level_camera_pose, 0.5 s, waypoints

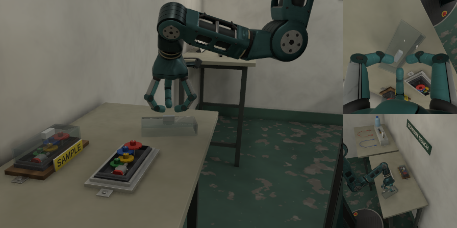R -3 253 778, 0 100 0, 8 0 -100, 29, tips 0 -23 136, 20 12 136, -20 11 136. Base. Camera 315, 0 32 95, 100 -1 0
R499563445500600500508500400029t500500500i500500500m500500500 B500500500

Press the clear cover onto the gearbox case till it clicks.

R499564444500600500508500400029
